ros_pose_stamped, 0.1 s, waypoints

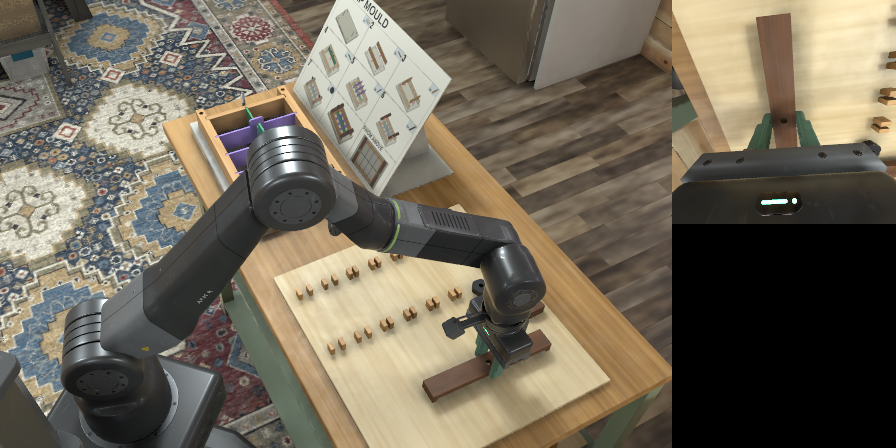R 274 -577 40, 0 0 -100, 74 68 1, 33. Base. Camera -395 -523 1084, 63 20 -75, 30 -96 -1
pose: {position: {x: 0.2741, y: -0.5769, z: 0.0401}, orientation: {x: 0.403, y: 0.915, z: 0.003, w: 0.001}}
gripper: {position: 0.0335}
base: {forward: 0.0000, left: 0.0000, turn_left: 0.000}

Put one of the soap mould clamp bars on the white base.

pose: {position: {x: 0.2811, y: -0.5660, z: 0.1094}, orientation: {x: 0.404, y: 0.915, z: 0.001, w: 0.000}}
gripper: {position: 0.0235}
base: {forward: -0.0003, left: -0.0006, turn_left: 0.001}
